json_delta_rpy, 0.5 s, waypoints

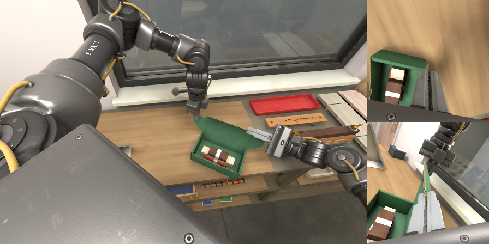R 550 74 228, -13 99 -8, 75 15 65, 2. L 526 297 172, 2 -4 -100, 97 22 1, 2. Base. Head 38 52. Camera 109 45 744, 49 38 -78, 61 -79 0

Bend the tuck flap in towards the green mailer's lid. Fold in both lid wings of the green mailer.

{"right": {"position": {"x": -11.4, "y": -1.6, "z": -30.6}, "rotation": {"roll": 17.0, "pitch": -54.5, "yaw": -8.8}, "grip": 0.00}, "left": {"position": {"x": -0.4, "y": -0.2, "z": 0.2}, "rotation": {"roll": -0.5, "pitch": 0.4, "yaw": 0.0}, "grip": 0.00}}
